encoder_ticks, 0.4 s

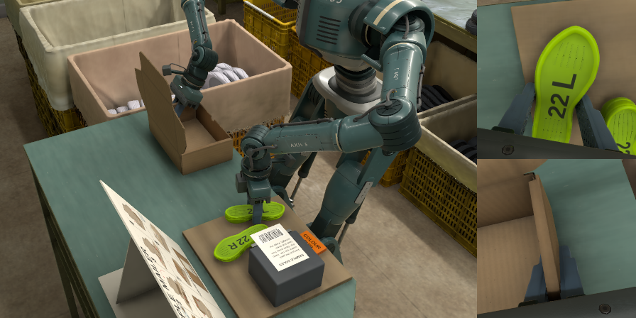R joints 73 54 -110 119 26 -63 90, 448 -219 22, 55 -2 -83, -2 -100 2, 9. L joints 83 49 -110 102 80 -66 -143, 435 237 26, 0 0 -100, 32 95 0, 47. Torso joints 414. Base. Camera 972 1055 966, -40 -67 -62, -87 50 2
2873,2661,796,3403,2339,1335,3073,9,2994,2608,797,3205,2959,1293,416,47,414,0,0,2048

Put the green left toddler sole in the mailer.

2864,2646,790,3396,2310,1305,3087,1,3014,2619,808,3224,2973,1269,417,45,414,0,0,2048
